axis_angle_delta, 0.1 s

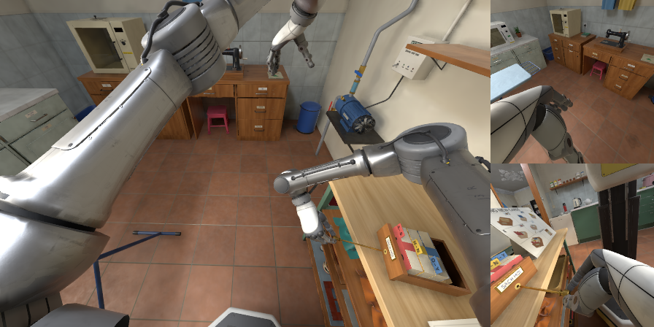R 432 -240 802, -11 -76 -64, -99 14 1, 4, tips 16 34 134, 18 59 135, 7 49 68, -11 47 60. L 806 -49 1221, 31 -39 -87, -38 -89 26, 104, tips 9 10 133, 25 -112 135, 6 -113 135, -11 -113 131. Base. Camera 139 11 1391, 71 11 -69, 15 -99 0

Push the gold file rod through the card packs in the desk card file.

right position: -0.1 -0.7 0.0; gripper: 0.0; thumb: 0.4 1.6 -0.5; index: 0.3 -1.6 -0.7; middle: 0.0 0.0 0.0; ring: 0.0 0.0 0.0
left thumb: 0.0 0.0 0.0; middle: 0.0 0.0 0.0
base: 0.0 0.0 0.0
